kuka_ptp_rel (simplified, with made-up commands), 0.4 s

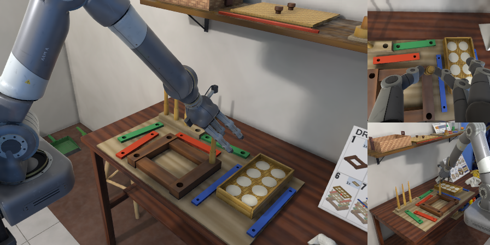R joints 25 22 1 118 45 10 26, 634 -220 191, 55 -11 -83, -14 -99 4, 19, tips 0 -23 175, 30 97 175, 0 19 178, -30 97 175. Torso joints 752. Camera -133 -742 786, 64 56 -52, 66 -75 2

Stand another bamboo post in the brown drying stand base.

PTP_REL {A1 -0.05, A2 -2.75, A3 -0.17, A4 2.56, A5 -0.13, A6 0.24, A7 0.01}
GRIP(34.0)
SET_thumb({thumb_x 0.0, thumb_y 0.9, thumb_z 0.1})
SET_index({index_x 0.0, index_y 14.1, index_z -11.1})
SET_middle({middle_x 0.0, middle_y -0.6, middle_z 0.0})
SET_ring({ring_x 0.0, ring_y 14.1, ring_z -11.2})
